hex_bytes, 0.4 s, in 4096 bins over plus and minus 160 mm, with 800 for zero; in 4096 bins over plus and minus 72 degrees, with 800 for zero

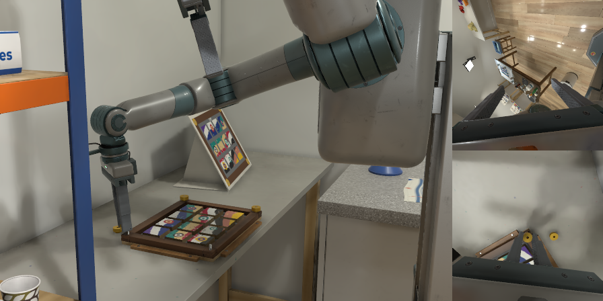R -244 487 1273, 9 100 4, -44 0 90, 23. L -32 21 773, 23 64 -74, 20 71 68, 128. Base. Camera 539, 0 23 97, 100 -1 0

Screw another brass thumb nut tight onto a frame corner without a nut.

7DE7DB801800800800FF77FE8047FA800800800000800800800
